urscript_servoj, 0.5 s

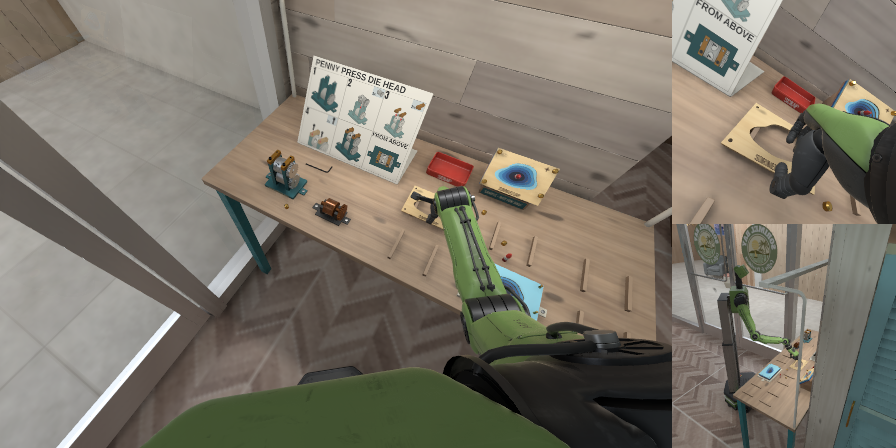R joints 17 20 69 -55 39, 570 -374 53, 4 5 -100, 79 -62 0, 21, tips 17 22 106, 17 72 107, 6 43 74, -10 40 66. Torso joints 901. Base. Head -8 58. Camera 119 -10 782, 53 -7 -85, -14 -99 0
servoj([0.2991, 0.3499, 1.2031, -0.9517, 0.6755])
rq_move(200)
set_thumb([0.017, 0.022, 0.106])
set_index([0.017, 0.072, 0.107])
set_middle([0.006, 0.043, 0.074])
set_ring([-0.010, 0.040, 0.066])
set_torso([0.901])
set_base([0.000, 0.000, 0.0000])
set_head([-0.1410, 1.0106])

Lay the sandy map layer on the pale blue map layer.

servoj([0.3034, 0.3443, 1.1569, -0.9056, 0.6768])
rq_move(201)
set_ring([-0.010, 0.040, 0.065])
set_base([0.000, 0.000, 0.0002])
